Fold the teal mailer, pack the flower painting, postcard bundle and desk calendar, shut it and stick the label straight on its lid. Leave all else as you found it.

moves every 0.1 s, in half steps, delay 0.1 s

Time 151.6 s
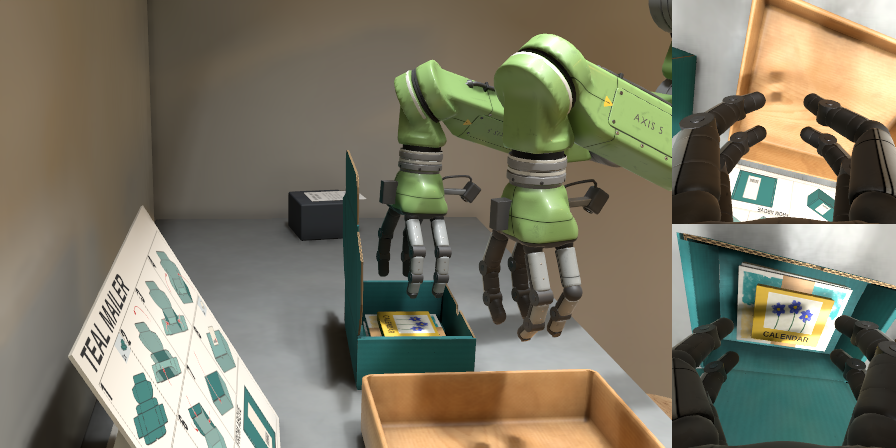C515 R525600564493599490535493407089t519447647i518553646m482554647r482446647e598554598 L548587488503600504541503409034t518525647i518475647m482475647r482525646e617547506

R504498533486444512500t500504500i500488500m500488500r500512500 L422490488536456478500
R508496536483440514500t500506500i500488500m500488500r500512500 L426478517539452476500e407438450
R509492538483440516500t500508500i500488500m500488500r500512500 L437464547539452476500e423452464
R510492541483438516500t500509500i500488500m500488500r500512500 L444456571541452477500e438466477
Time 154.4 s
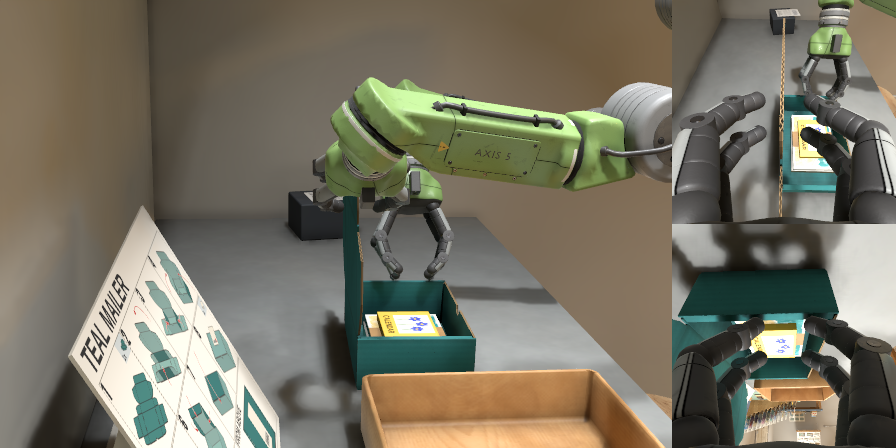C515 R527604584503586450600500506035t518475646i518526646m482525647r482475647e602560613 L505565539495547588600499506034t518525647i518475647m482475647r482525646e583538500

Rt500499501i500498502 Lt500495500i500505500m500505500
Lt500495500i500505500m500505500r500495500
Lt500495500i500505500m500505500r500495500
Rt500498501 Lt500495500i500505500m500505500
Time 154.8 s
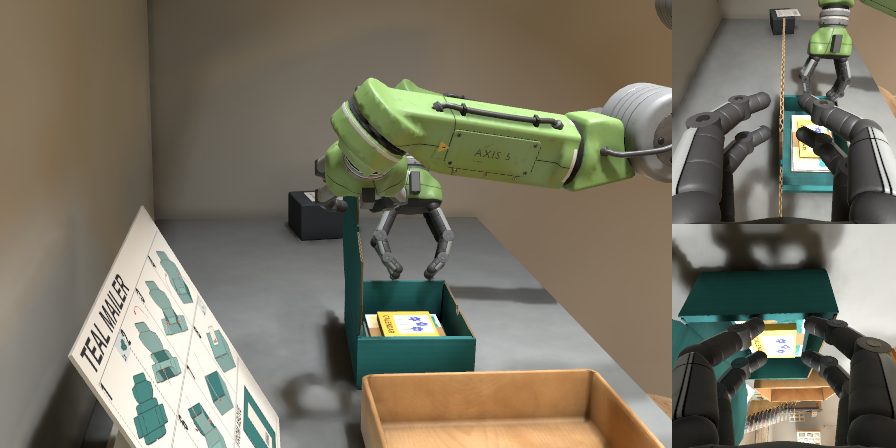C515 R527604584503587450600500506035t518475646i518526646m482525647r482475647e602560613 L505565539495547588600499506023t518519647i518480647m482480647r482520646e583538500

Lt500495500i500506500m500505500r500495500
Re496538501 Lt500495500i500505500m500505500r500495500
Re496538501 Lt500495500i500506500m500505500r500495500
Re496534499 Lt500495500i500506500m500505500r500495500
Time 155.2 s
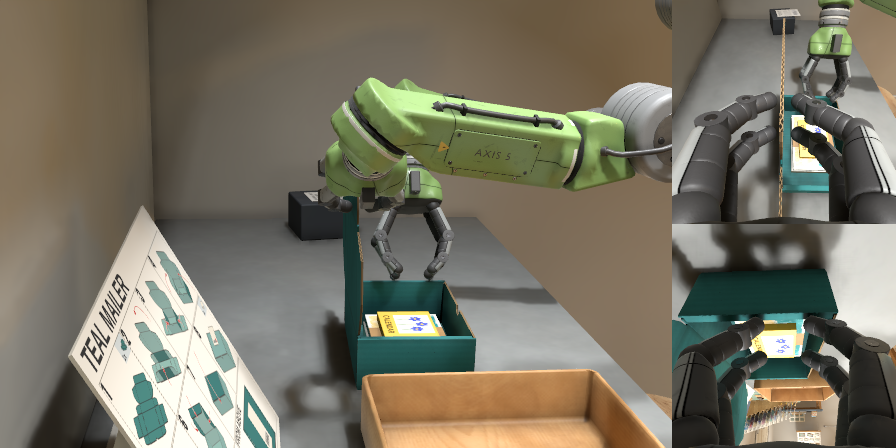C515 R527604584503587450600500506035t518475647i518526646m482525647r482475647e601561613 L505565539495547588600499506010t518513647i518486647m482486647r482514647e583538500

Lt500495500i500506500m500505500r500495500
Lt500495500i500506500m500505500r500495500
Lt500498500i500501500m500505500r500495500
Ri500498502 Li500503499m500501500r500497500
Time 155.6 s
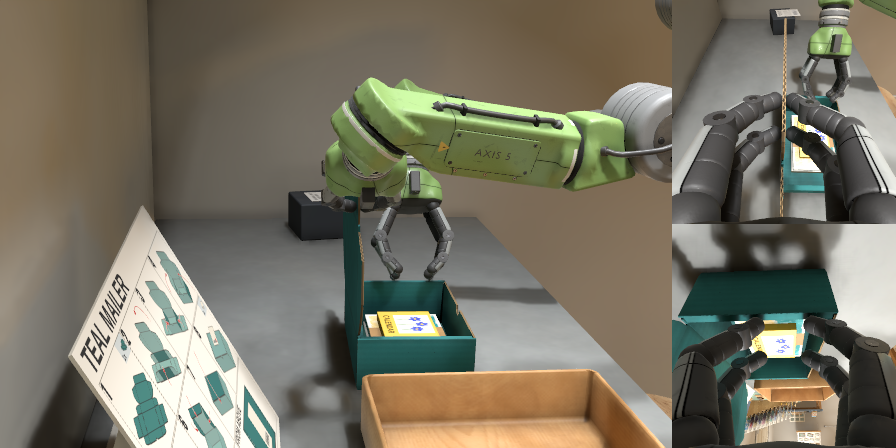C515 R527604584503587450600500506035t518475647i518526646m482525647r482475647e601561613 L505565539495547588600499506000t518508647i518491648m482491647r482509647e583538500

Lt500489495i500516492m500514493r500487494
Rt500498500e497530501 Lt500479488i500530482m500528483r500474484
Rt500498500e497532501 Lt500472482i500539472m500538473r500464474
Re497532501 Lm500536474
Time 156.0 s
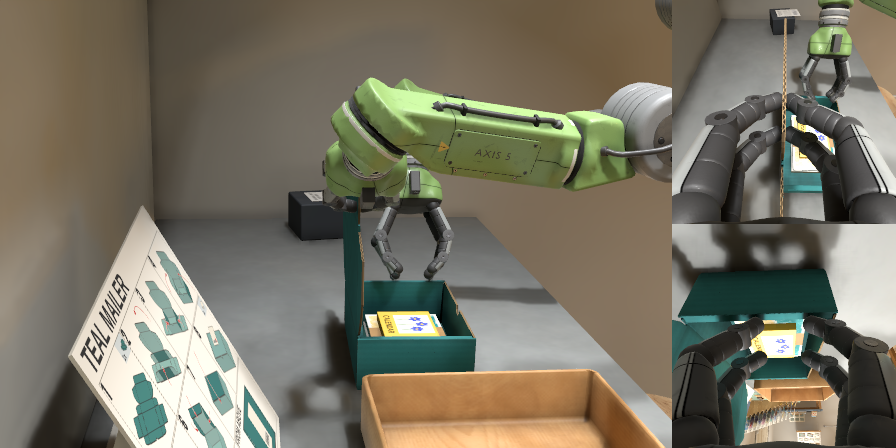C515 R527604584503587450600500506035t518474647i518526647m482525647r482475647e601561613 L505565539495547588600499506000t518506646i518493647m482493646r482506646e583538500

Re498532499
Lr500466476
hold
L498498499
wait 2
Rt501500500
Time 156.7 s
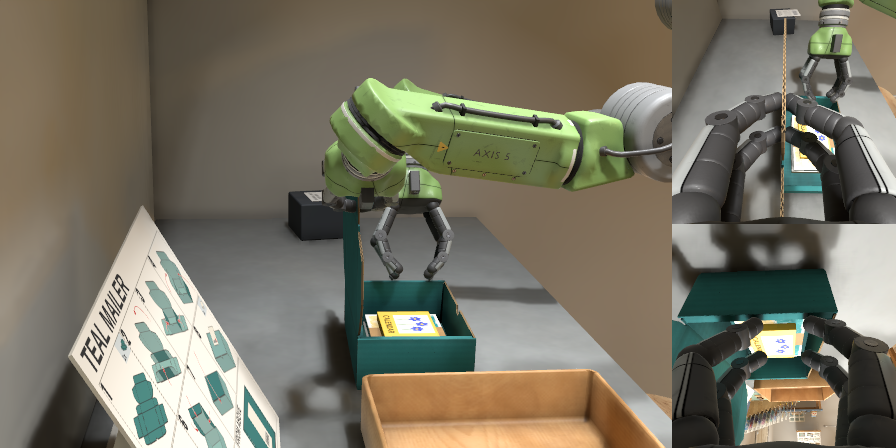C515 R527604584503587450600499506036t518474647i518526647m482525647r482475647e601561613 L505565539495547588600499506000t518506646i518493646m482494646r482506646e583538500

hold
L500500500499500502500
Ri500498501 L511500499498500518500
L525502501496500539500
Rt499500500i500498501 L529504501497500549500
L525506501495502555500
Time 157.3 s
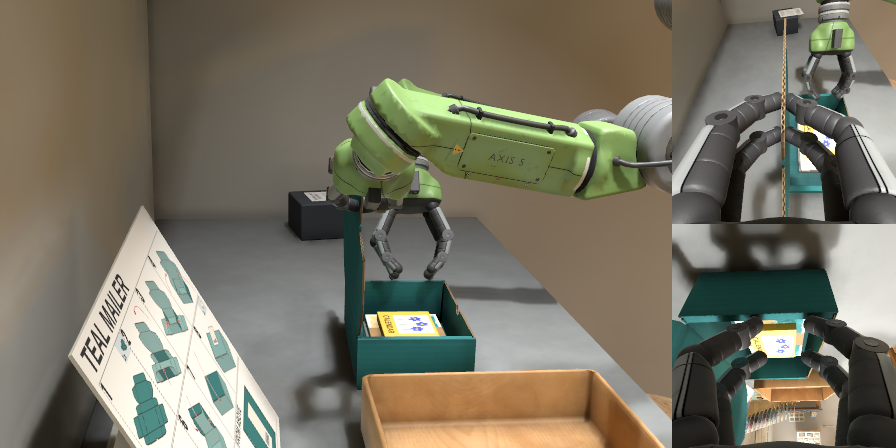C515 R527604584503587450600499506036t519474646i518526647m482525647r482475647e601561613 L507565539488547588599513507000t518505646i518493646m482494646r482506646e589543501

L521510500496502560500
Rt500501500 L521514500497502564500t500475484i500538473m500534476r500465475
L519516500496500566500
L516520501496500568500
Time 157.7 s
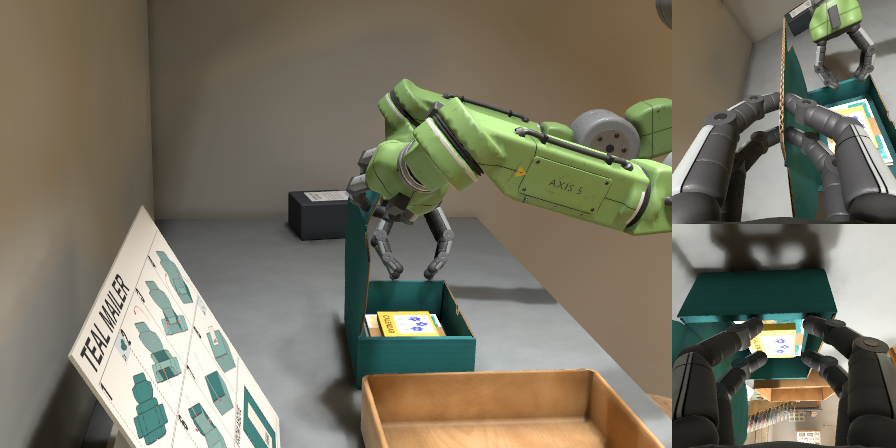C515 R527604584503587450600500506035t518474647i518525646m482525647r482475647e601561613 L511566539469540587585553506000t518505646i518492647m482495645r482507646e603556504

Ri500499501 L515522500494502567500
L513524500494502567500
L511526499496500568500
L508528500496500568500
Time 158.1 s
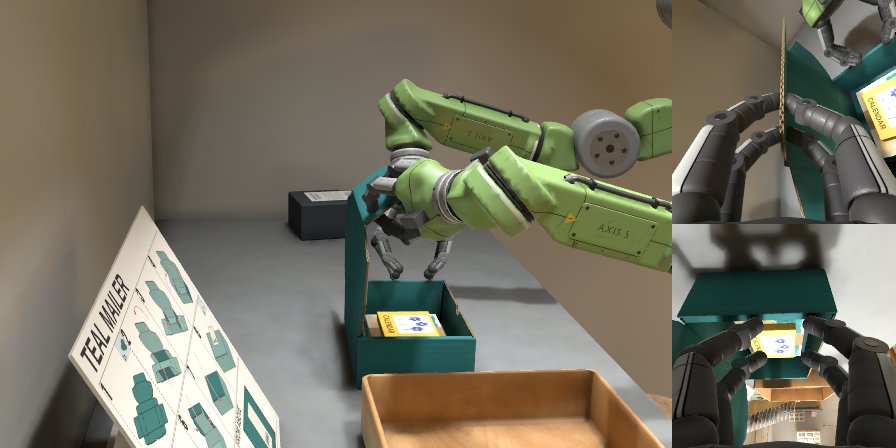C515 R527604584503587450600500506035t518474647i518525646m482525647r482475647e601561613 L514569540454524586550587503000t518505646i518493647m482495645r482507646e616567506

Ri500500501 L504530499496500566500
Rt500501500 L503530499496500566500
L498528499495500563500
L496526499495498557500
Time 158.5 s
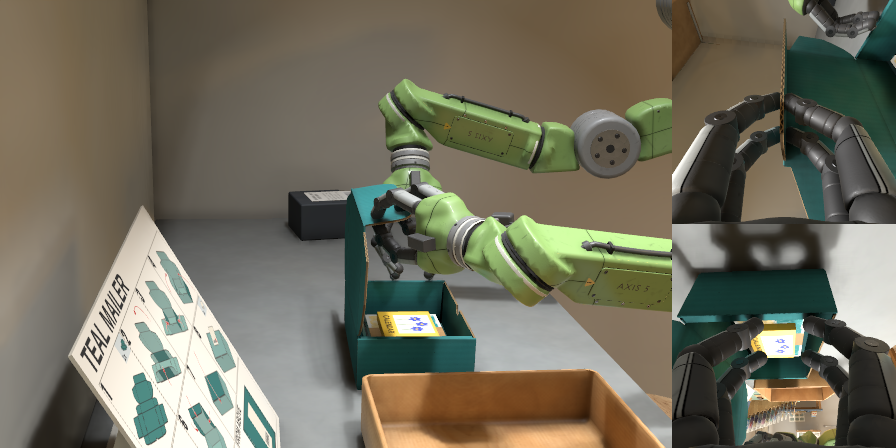C515 R527604584503587450600500506035t518474647i518525646m482525647r482475647e601561613 L516573540448501585503600501000t518505646i518493647m482495646r482507646e622575508

Ri500500502 L496518499497498537500
hold
R504516501500498500500t501501501
hold
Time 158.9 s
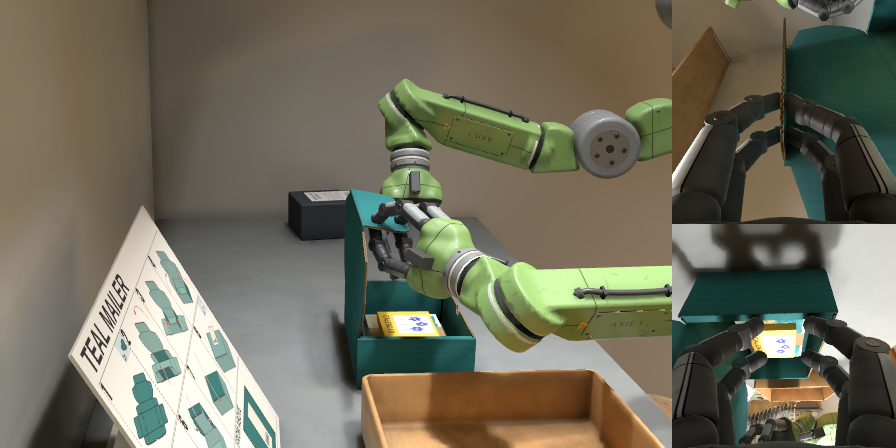C515 R527604584503587450600500506035t518475646i518526646m482525647r482475647e601561613 L515576540449488585476597499000t518505646i518493647m482494646r482507646e621577507

L500502500499500497500
L500496500501500475500
Ri500499501 L502486501503500451500
L500478500504500434500
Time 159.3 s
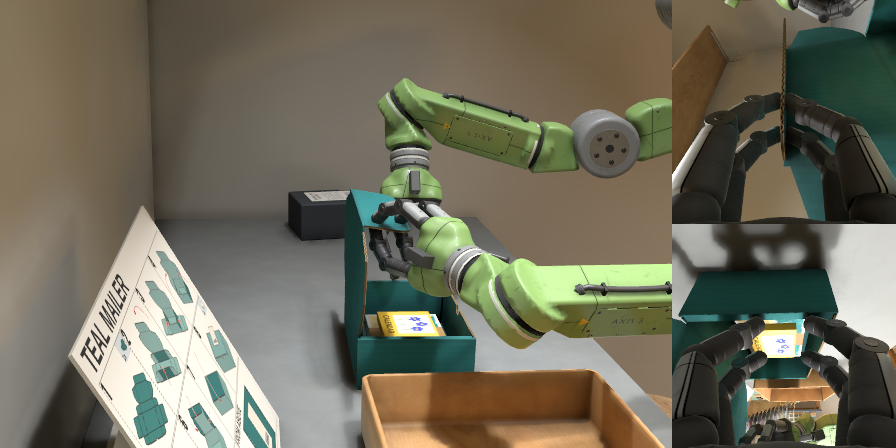C515 R527604584503587450600500506035t519475647i518526647m482525647r482475647e601561613 L515575540448492585483598499000t518505646i518493647m482494646r482507646e622577507

Rt500500499 L496476499504500426500t500480488i500532479m500528482r500471481
L492476500503500423500t500492496i500514494m500512494r500488494
Rt500499499 L490476499504500426500t500501500i500500501m500500501r500500501
L490482499502500446500t500501500i500499500m500499500r500501500
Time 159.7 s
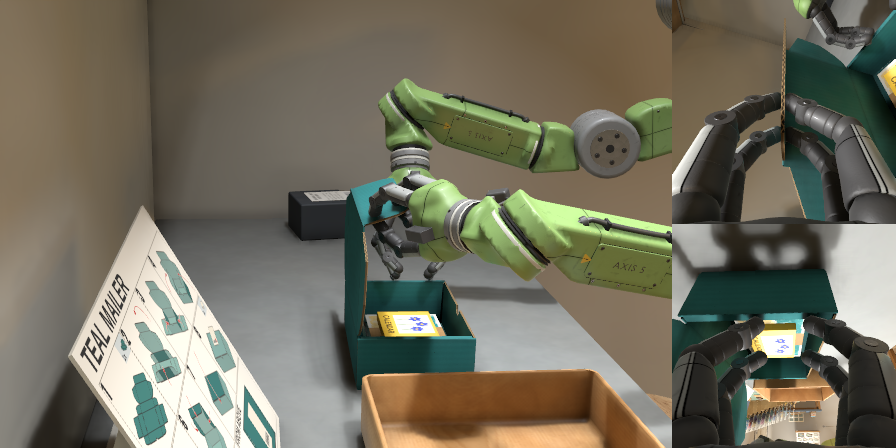C515 R527604584503587450600500506034t519475647i518525647m482525647r482475647e601561613 L515571540450516585534594502000t518506646i518493647m482494646r482507646e619571507

L494490500501500469500t500501500i500498500m500499500r500502500
L497496501500500485500t500501499i500498499m500499499r500502499
L499496496t500500499i500499499m500501499r500501499
L502498461t500506499i500494499m500494499r500507500
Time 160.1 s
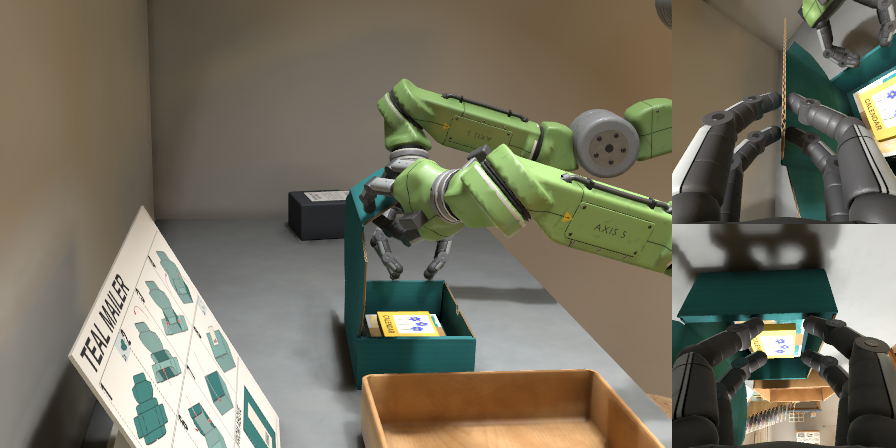C515 R527604584504587450600499506035t519475646i518526646m482525647r482475647e601561613 L514569539456528586559581504002t518508646i518490647m482491647r482509646e614566506

R502512501 L504500420499502504500t500512501i500489500m500488500r500512501
R499480504t500500501 L501502415490520520500t500516501i500485500m500484500r500516501
R493440510 L497500436477542541500r500511501
R475414526499500504500 L492500458468554555500
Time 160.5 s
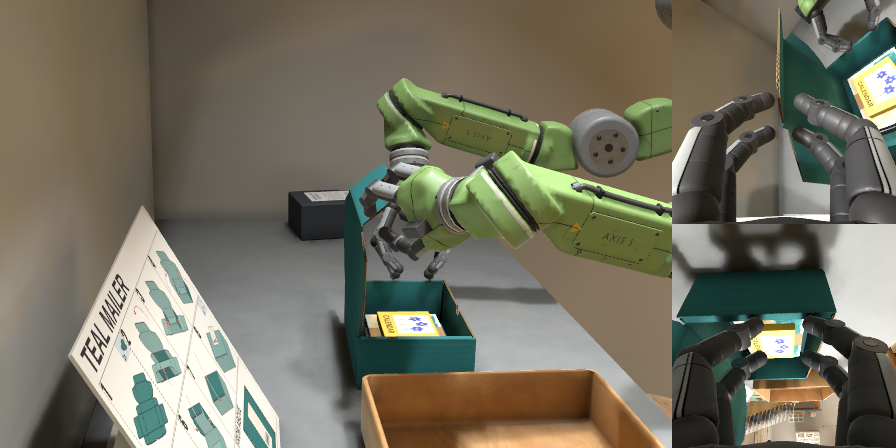C515 R527603584504587450600499506035t519474646i518525647m482525647r482475647e601560613 L514569526460528587554584498022t518519647i518481647m482481646r482519646e610564500

R462418543499500504500i500500499 L494498473465556560500
R453424550499500504500 L495496482463558560500r500501500
R450430552 L495498488463558558500
R447434550501500503500 L493500489465558558500
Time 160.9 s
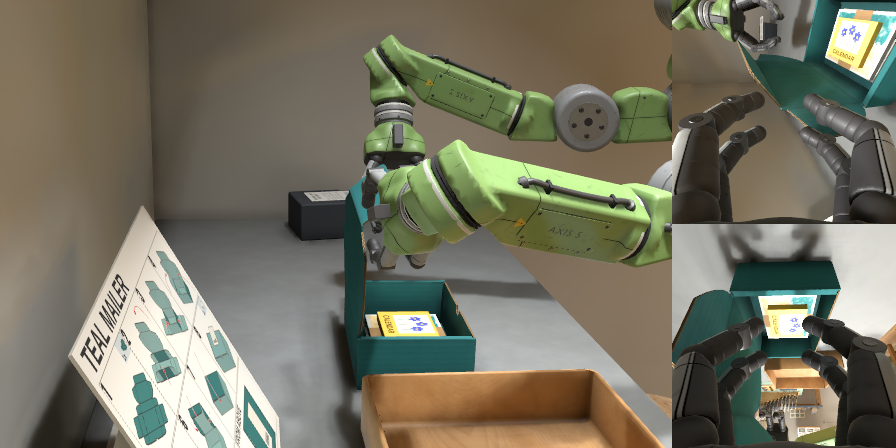C515 R519586592502586450600501506034t519475647i518525647m482525647r482475647e593550616 L513569519483538591506593463035t518525647i518474647m482475646r482525647e594555492

R440440544501500504500 L492502491465558560500
R443460528 L492502493463558560500
R451482510 L491502495463558560500e465464512
R473496500 L492502498465556558500e476466518
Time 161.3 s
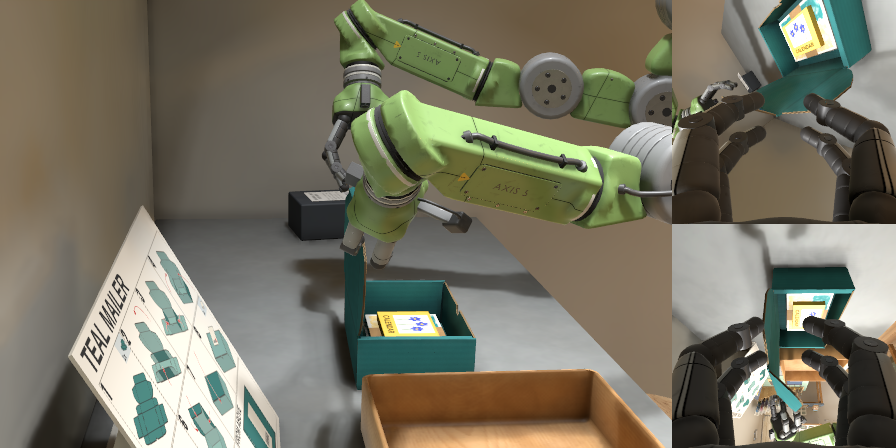C515 R506574601501586450600503506035t519475647i518525647m482525647r482475647e580539620 L511570517500558582449570451035t518525647i518474647m482474646r482525647e583546492

L494504498465556558500
L494504498465558560500
R504498499 L494506500465556558500
L496504501471546547500
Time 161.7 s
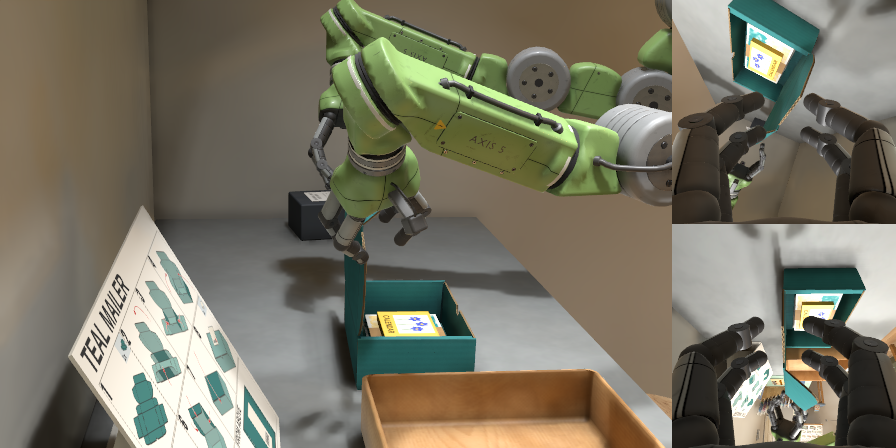C515 R502573601500587450600503506035t519475647i518525647m482525647r482475647e577537621 L509572516502577563408527470035t518525647i518474647m482474646r482525647e580543496

L497504501479534535500
L497500501490520520500
R503500499 L502500501496506507500
hold
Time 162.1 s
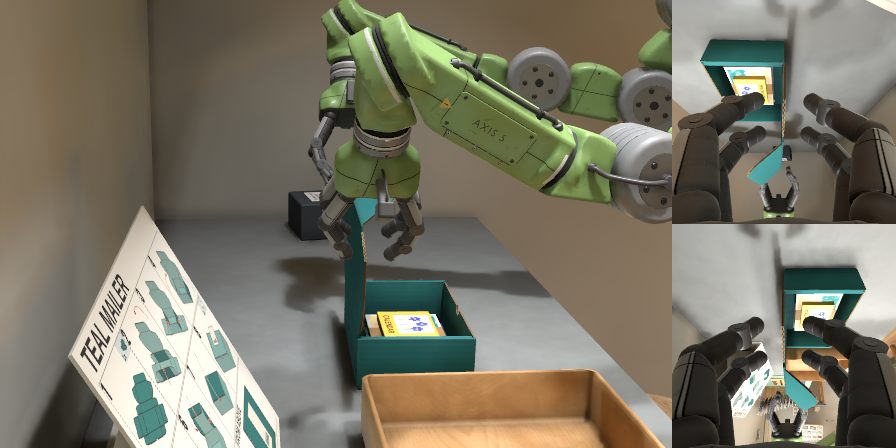C515 R502573601500587450600503506035t519475647i518525647m482525647r482475647e577537621 L507573515494586550400497494035t518525647i518474647m482474646r482525647e581549499

hold
hold
hold
L504498499
L506498500
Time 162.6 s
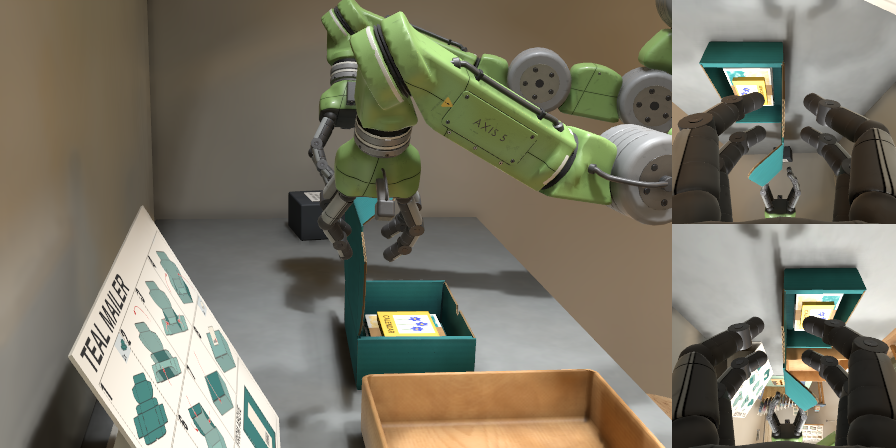C515 R502574601500587450600503506035t519475647i518525647m482525647r482475647e577537621 L507573515494586550400496494035t518525647i518474647m482474646r482525647e581549500

hold
R504498499 L504498499
hold
hold
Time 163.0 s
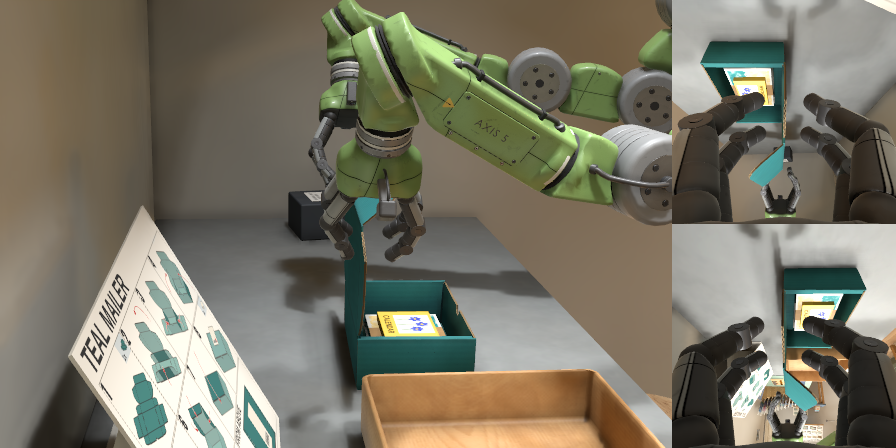C515 R502574601500587450600504506035t519475647i518525647m482525647r482475647e577537621 L508574515494586550400497494035t518525647i518474647m482474646r482525647e581549500

R502518488 L501516509
R503536478 L500534521e501520511
R502544473 L500544527
R501540475500500500500 L501542525
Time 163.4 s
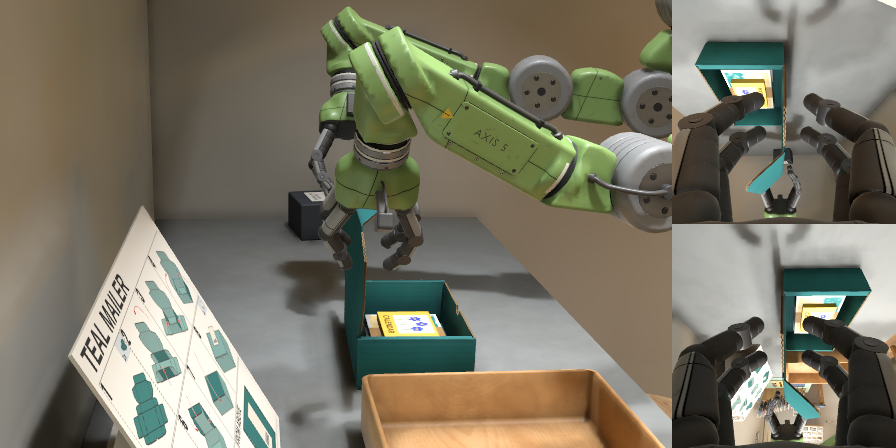C515 R502579597500587450600503506035t519475647i518525647m482525647r482475647e577540619 L507578518494586550400497494035t518525647i518474647m482474646r482525647e582551501

R504534480 L500532519500500500500
R504524487 L502522513
R502510492 L502510507
hold
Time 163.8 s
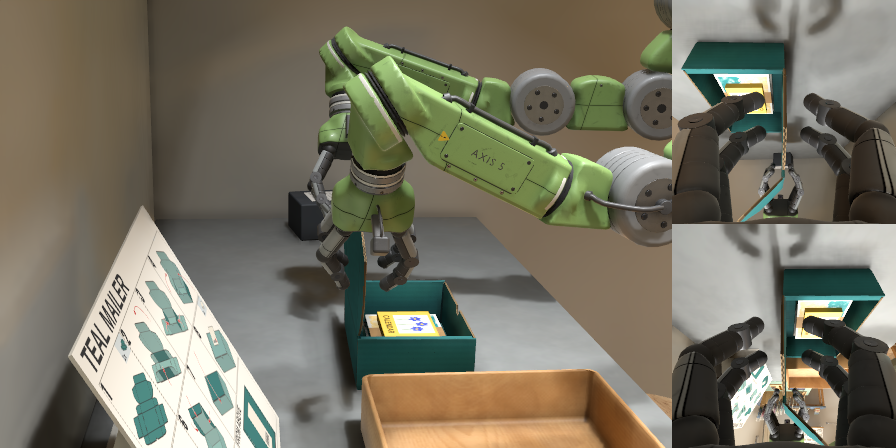C515 R502585594501587450600503506035t519475647i518525647m482525647r482475647e578545618 L507585522494586550400497494035t518525647i518474647m482474646r482525647e583556503

hold
Rt500504500i500497500m500497500r500503500 Lt500497500i500503500m500502500r500497500
Rt500506500i500495500m500495500r500505500 Lt500495500i500505500m500504500r500495500
Rt500506500i500495500 Lt500495500r500495500
Rt500506500i500495500m500495500r500505500 Lt500495500i500505500m500504500r500495500
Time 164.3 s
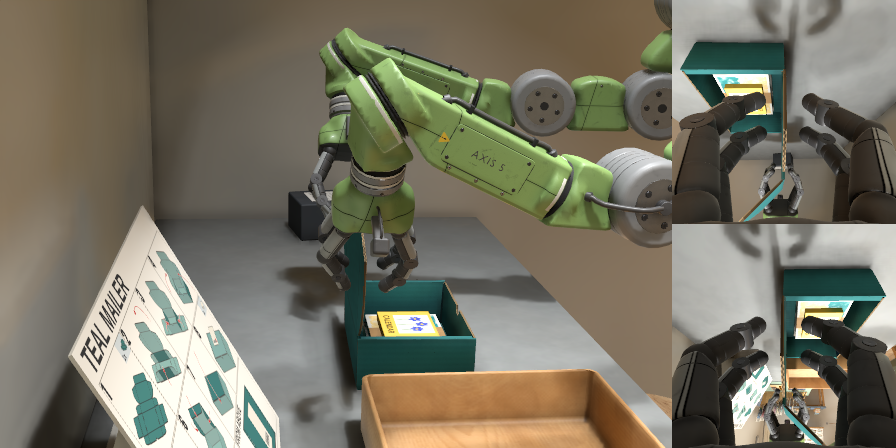C515 R502586594500587450600503506029t519478647i518523647m482523647r482477647e578546617 L507585522494586550400497494031t518523647i518476647m482476646r482523647e583556503

Rt500506500i500495500m500495500r500505500 Lt500495500i500505500m500504500r500495500
Rt500506500i500495500m500495500r500505500 Lt500495500i500505500m500504500r500495500
Rt500506500i500495500m500495500r500505500 Lt500495500i500505500m500504500r500495500
Rt500506500i500495500m500495500r500505500 Lt500495500i500505500m500504500r500495500
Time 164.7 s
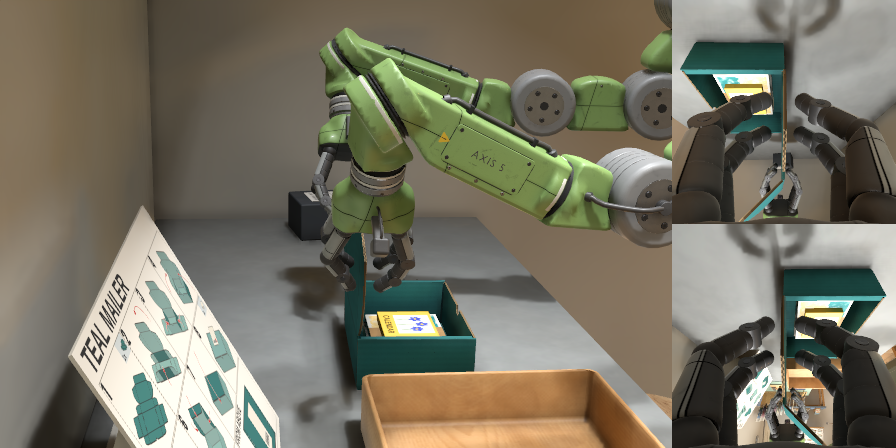C515 R502585594500587450600503506016t519485647i518517647m482518647r482482647e578546617 L507585522494586550400497494019t518516647i518482647m482480646r482517647e583556503

Rt500506500i500495500m500495500r500505500 Lt500495500i500505500m500504500r500495500
Rt500506500i500495500m500495500r500505500 Lt500495500i500505500m500504500r500495500
Rt500505500i500494500m500495500r500505500 Lt500495500i500505500m500504500r500495500
Rt500501499i500494500m500495500r500505500 Lt500495500i500505500m500504501r500494500
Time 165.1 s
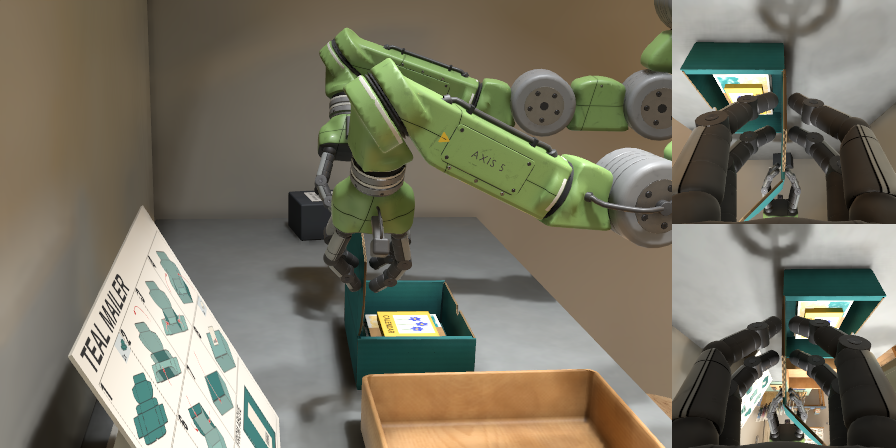C515 R502585594500587450600503506004t519492647i518512647m482512647r482488647e578546617 L507585522494586550400497494007t518510647i518487647m482485646r482512647e583556503

Ri500499500m500495500r500505500 Lt500495500i500505500m500504501r500494500
Rm500495500r500505500 Lt500499500i500505500m500505500
Rt500509497i500490496m500492497r500508497 Lt500501499i500500499m500506499r500499499
Rt500519491i500475487m500478487r500522487 L504500501t500501499m500506499
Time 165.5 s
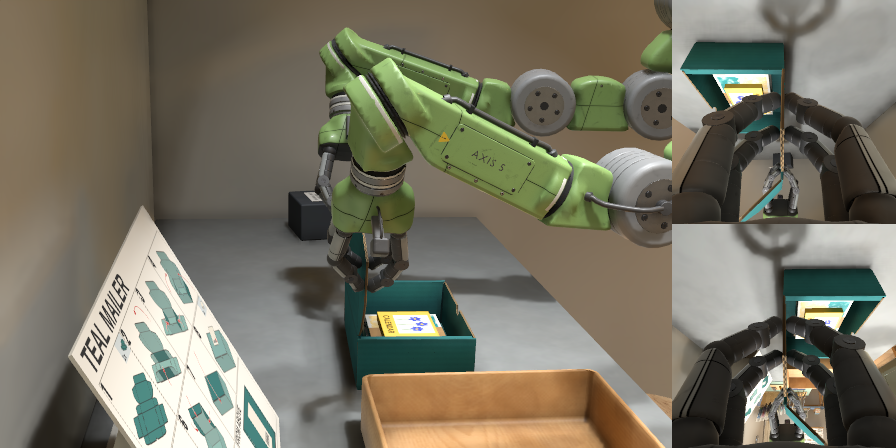C515 R502585594500587450600503506002t519492647i518510647m482508647r482492647e578546617 L507585522494586550400497494000t518507647i518490648m482489647r482507648e583556503

R503500499t500527484i500464476m500466476r500533476 Lt500494497i500509496m500506497r500491496
Rt500528482i500462473m500464473r500535474 Lt500483492i500524489m500520490r500476488
Rt500527483m500465475 Lt500474486i500535479m500532480r500464477
Rr500534476 Lt500472483i500538474m500536475r500461472
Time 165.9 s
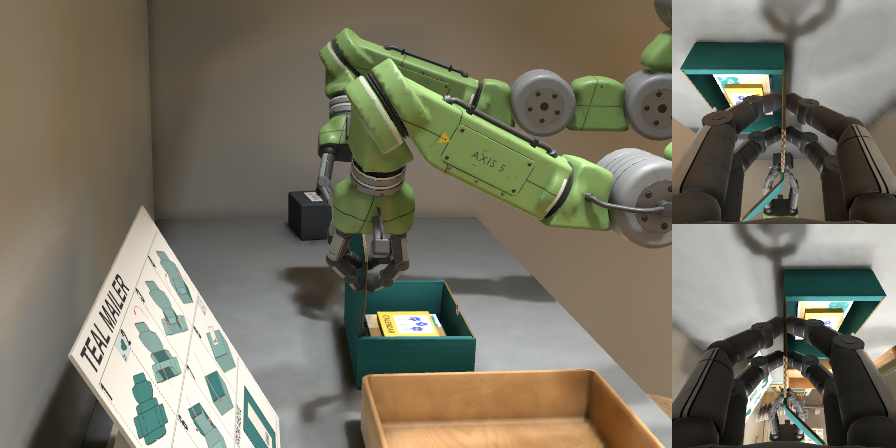C515 R502586594500587450600503506000t519495646i518508646m482507646r482494646e578546617 L507585522494586550400497494000t518506646i518492646m482492646r482507647e583556503

Li500538473
Rm500465475 Lt500474484r500463473
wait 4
R502496501
hold
hold
hold
R510498501498520499500 L510498501502482501500
R519500500498540499500 L518500502502460501500
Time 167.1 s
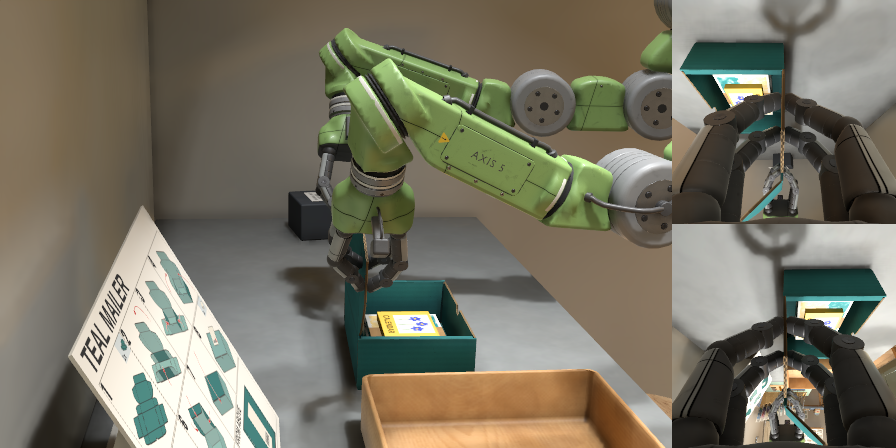C515 R502586594500587450600503505000t519495646i518508646m482507646r482494646e578546617 L507585522493587550400497492000t518505646i518493646m482493646r482505646e583556503

R528500498498554499500 L527500506502446501500
R529500494497562501500 L529500509502438501500
R528500490496564501500 L527502513502436501500
R525500487496564499500 L523502513504434501500t500474484i500538473r500464475
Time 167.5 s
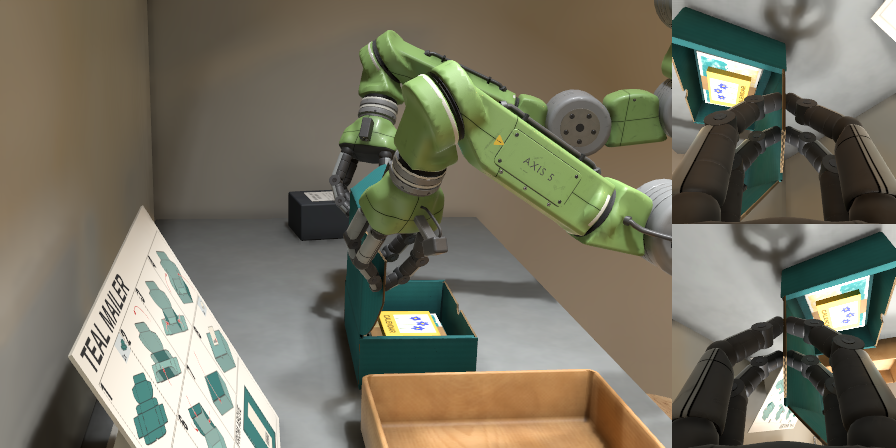C515 R507586593479586454593504464000t519495646i518507646m482507646r482494646e592553616 L511586523473586544412497453000t518505646i518493646m482493646r482505646e594566506

R522500484496566501500 L522502517504434501500
R522502482497566503500 L523502520503434503500
R525502481496564507500 L522504524504436508500
R526504479493564508500 L521506526505436510500
